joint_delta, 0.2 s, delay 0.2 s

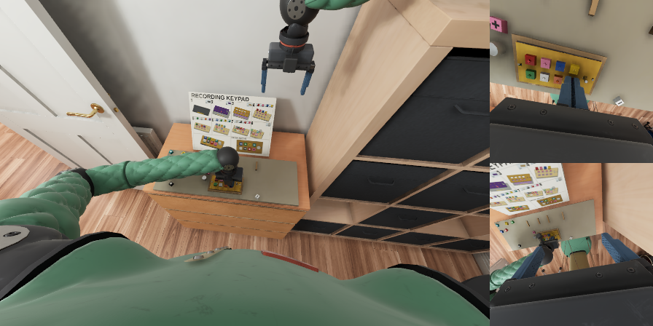R joints 127 30 -125 120 113 -64 74, 636 -61 461, 0 0 -100, 0 -100 0, 110. L joints 36 42 -73 123 46 -91 73, 498 109 48, 0 0 -100, -2 -100 0, 4. Torso joints 838. Camera 131 8 804, 54 5 -84, 10 -100 0

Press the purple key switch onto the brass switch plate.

R500500501499501499499500 L499500500499501502499510 T499
